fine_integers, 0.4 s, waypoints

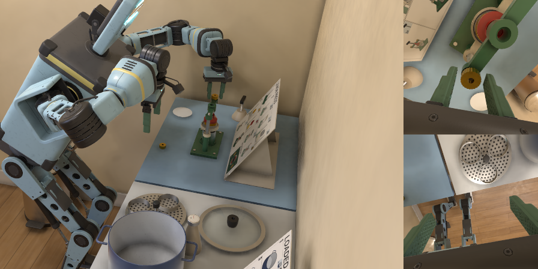R 385 -226 329, 0 0 -100, 0 -100 0, 110. L 524 263 196, -1 -1 -100, -93 -36 1, 40. Base. Camera 713 -1543 1132, -11 84 -53, 98 18 9
38503,-22614,32887,-31412,6,2,11000,52366,26277,19613,25819,-17703,-47,4004,0,0,0

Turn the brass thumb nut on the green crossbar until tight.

38526,-22611,32863,-31414,6,2,11000,52373,26286,19664,31099,-3953,-132,4004,0,3,2
